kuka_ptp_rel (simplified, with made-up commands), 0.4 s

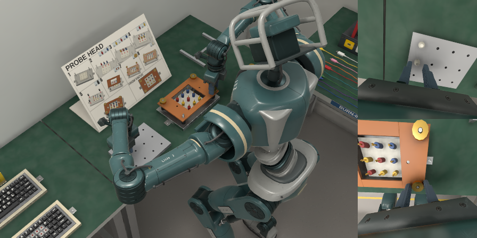R joints 97 34 -102 128 -90 80 -102, 318 -88 73, 0 0 -100, 27 -96 0, 33. L joints 110 80 -120 120 -92 79 -141, 361 360 53, 0 0 -100, 0 -100 0, 28. Torso joints 328. Base. Camera -385 871 1357, 43 -45 -78, -74 -68 -1

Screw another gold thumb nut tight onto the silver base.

R: PTP_REL {A1 0.49, A2 -0.07, A3 -0.30, A4 0.02, A5 0.31, A6 -0.22, A7 -40.74}
R: GRIP(0.0)
L: PTP_REL {A1 0.11, A2 0.04, A3 0.07, A4 0.04, A5 0.08, A6 0.15, A7 -0.01}
SET_torso({t1 -0.9})
